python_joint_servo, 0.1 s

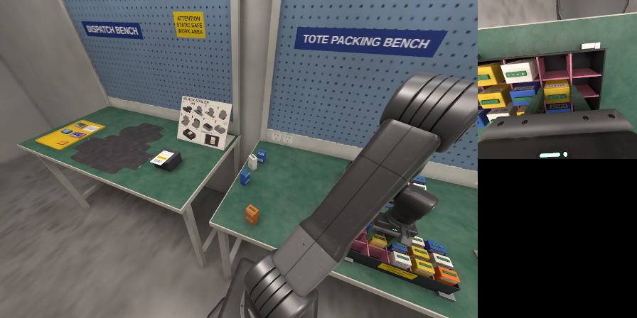R joints 35 43 95 0 42 -34, 403 -317 78, 0 1 -100, 2 100 1, 49. Torso joints 475. Base. Camera -89 30 727, 72 29 -63, 38 -93 0
arm.servo_j([0.607, 0.753, 1.653, 0.008, 0.737, -0.598])
arm.gripper.move(0.049)
torso.move(0.475)
base.move(0.000, 0.000, 0.000)

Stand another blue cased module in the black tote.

arm.servo_j([0.607, 0.736, 1.650, 0.008, 0.756, -0.597])
